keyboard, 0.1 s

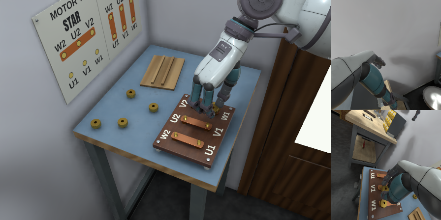R 96 480 480, 0 100 1, -82 1 -58, 17, tips 21 38 153, 34 76 154, 9 76 154. L -297 240 91, 0 100 0, 90 0 -43, 119, tips 21 13 152, 30 -130 154, 6 -130 154. Base. Camera 570, -3 71 70, 100 4 0

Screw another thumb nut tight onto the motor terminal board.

R> a2 f3 s4 q1 x15
